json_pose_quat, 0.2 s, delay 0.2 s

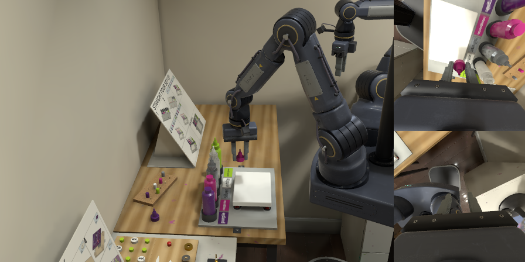R 201 -238 332, 0 0 -100, 1 -100 0, 39. L 393 195 140, 0 0 -100, 82 58 0, 28. Base. Camera -219 1345 951, 50 -73 -48, -84 -54 -6
{"right": {"position": [0.201, -0.238, 0.332], "rotation": [0.002, 1.000, 0.003, 0.000], "gripper": 0.039}, "left": {"position": [0.393, 0.195, 0.140], "rotation": [0.001, -0.460, -0.888, 0.002], "gripper": 0.028}, "base": [0.000, 0.000, 0.000]}

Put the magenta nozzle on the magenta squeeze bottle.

{"left": {"position": [0.421, 0.288, 0.161], "rotation": [0.002, -0.315, -0.949, -0.003], "gripper": 0.001}}
